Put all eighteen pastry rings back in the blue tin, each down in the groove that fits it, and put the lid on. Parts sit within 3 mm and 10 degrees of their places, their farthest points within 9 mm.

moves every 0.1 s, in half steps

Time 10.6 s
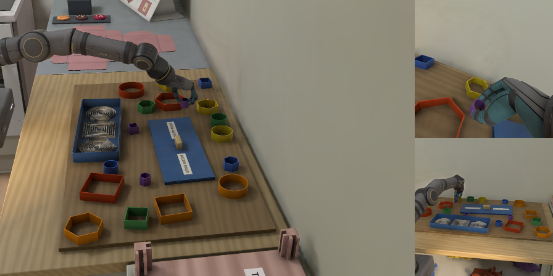C530 R492685630503593537600500492020t513523605i518557606m503555606e386639616

R432444488500486500500
R399456485500480500500t501511497
R378468484500476500500t501512497e416368485
R362480483500474500500i500491498
R357486481499474503500
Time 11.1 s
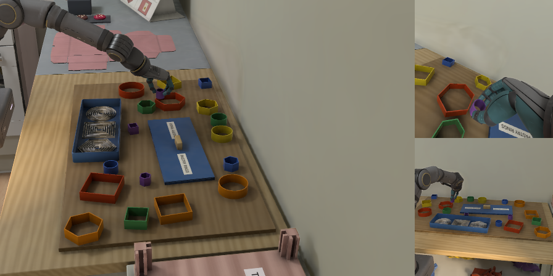C530 R470676627499593537600499507020t513523605i518557606m503555605e372613614

R357492481499472503500m501497499
R357498481499472503500
R359506480501472502500
R361512479501472502500
R374518481501474502500
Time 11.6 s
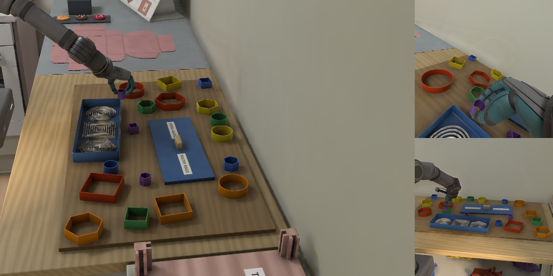C530 R440676623491593536597499526020t513523605i518557606m504555605e353598609

R390524484501478502500
R419528488501484502500
R448528491501490502500
R475520496
R490510497
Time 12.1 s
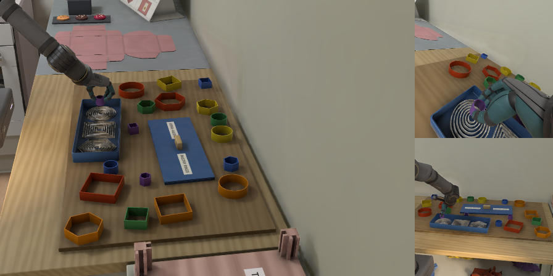C530 R426681621488593535594499534020t513523605i518557606m504555605e346595608

R497504499500498500500
hold
R502500499
hold
R502500499
R499504498
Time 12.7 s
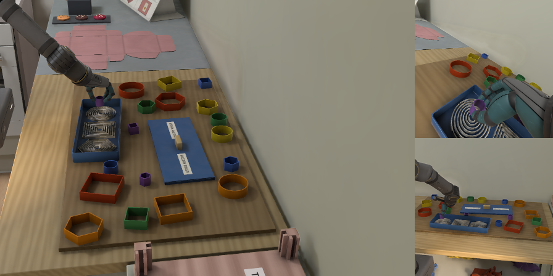C530 R426681621488593535594499535020t513523605i518557606m504555605e346595608

R499506498499500498500
R499508498501500496500
R499510498
R499512498501502496500
R501514497
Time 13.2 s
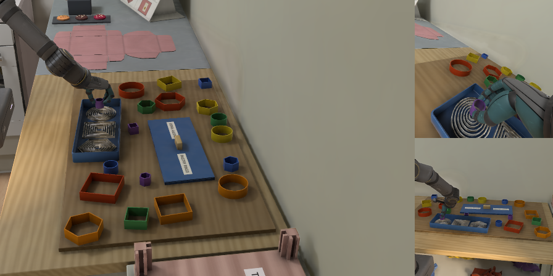C530 R426683621490593535594497535020t513523605i518557606m504555605e346595608

R501514497
R501514497
R499514498
R500514500
R500514500
